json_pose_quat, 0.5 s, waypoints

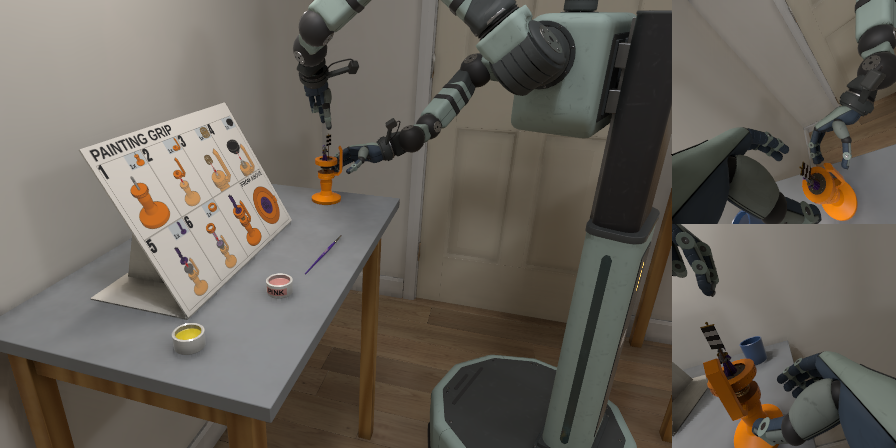R 526 160 875, 9 90 -43, 99 -10 -1, 46, tips 13 10 105, 17 68 106, 3 68 105, -11 69 102. L 516 230 1009, -12 -13 -98, -70 71 -1, 64, tips 12 -1 104, 19 -77 105, 5 -78 106, -9 -34 55. Base. Camera -244 1151 1258, 57 -72 -40, -78 -62 0
{"right": {"position": [0.526, 0.160, 0.875], "rotation": [0.360, -0.630, -0.564, -0.395], "gripper": 0.046, "thumb": [0.013, 0.010, 0.105], "index": [0.017, 0.068, 0.106], "middle": [0.003, 0.068, 0.105], "ring": [-0.011, 0.069, 0.102]}, "left": {"position": [0.516, 0.230, 1.009], "rotation": [0.080, 0.379, -0.921, 0.037], "gripper": 0.064, "thumb": [0.012, -0.001, 0.104], "index": [0.019, -0.077, 0.105], "middle": [0.005, -0.078, 0.106], "ring": [-0.009, -0.034, 0.055]}, "base": [0.000, 0.000, 0.000]}

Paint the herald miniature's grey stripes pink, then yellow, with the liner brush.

{"right": {"position": [0.522, 0.160, 0.879], "rotation": [0.339, -0.662, -0.531, -0.406], "thumb": [0.014, 0.010, 0.105], "middle": [0.004, 0.069, 0.105]}, "left": {"position": [0.517, 0.230, 1.009], "rotation": [0.080, 0.378, -0.922, 0.037], "index": [0.019, -0.078, 0.105]}}
